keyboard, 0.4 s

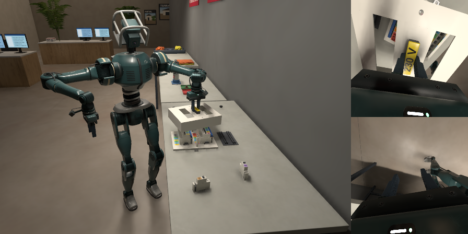R -477 607 1106, -1 100 0, -57 -1 82, 58. L 127 553 1314, 0 100 1, -93 0 -37, 23. Base. Camera 752, 0 42 91, 100 0 0

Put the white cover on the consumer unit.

L> a8 f6 s45 e15 x11
